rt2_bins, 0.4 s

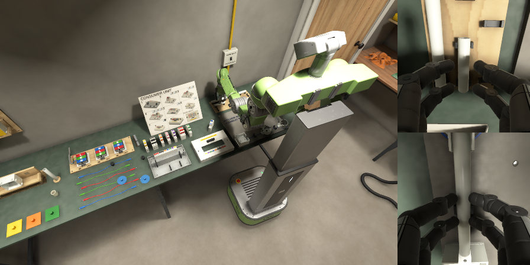R 342 -185 892, 0 0 -100, -7 100 0, 13, tips 18 -15 146, 18 14 146, -18 14 146, -18 -15 146. L 589 174 917, 0 1 -100, -100 -6 0, 24, tips 19 20 147, 18 -20 147, -18 -20 146, -18 20 146. Base. Camera -531 752 2161, 56 -20 -80, -34 -94 -1

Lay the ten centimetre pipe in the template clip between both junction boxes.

0 128 128 131 128 128 128 241 128 128 128 128 128 128 128 127 128 128 128 128 128 128 128 128 128 128 205 128 128 128 128 128 128 128 128 128 128 128 128 128 128 128
